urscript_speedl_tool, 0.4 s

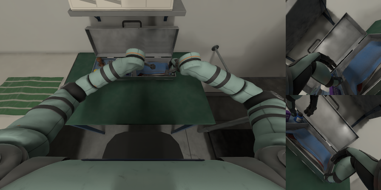R 167 431 393, -1 99 12, 0 -12 99, 39, tips 12 13 104, 18 65 105, 3 66 105. L -19 407 439, 0 96 28, 0 28 -96, 33, tips 13 -17 104, 18 -62 105, 4 -62 105. Base. Head 0 54. Camera 547, 0 88 47, 100 0 0

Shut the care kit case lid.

speedl(in_tool([0.035, -0.095, -0.038, 0.02, 0.00, 0.00]), a=5) # right
rq_move(130) # right
set_thumb([0.000, 0.000, 0.000]) # right
set_index([0.000, 0.000, 0.000]) # right
set_middle([0.000, 0.000, 0.000]) # right
speedl(in_tool([-0.037, -0.100, -0.097, 0.52, 0.00, 0.00]), a=5) # left
rq_move(193) # left
set_thumb([0.002, -0.010, -0.001]) # left
set_index([-0.001, 0.005, 0.000]) # left
set_middle([0.000, 0.004, 0.000]) # left
set_base([0.000, 0.000, 0.000])
set_head([0.00, 0.00])
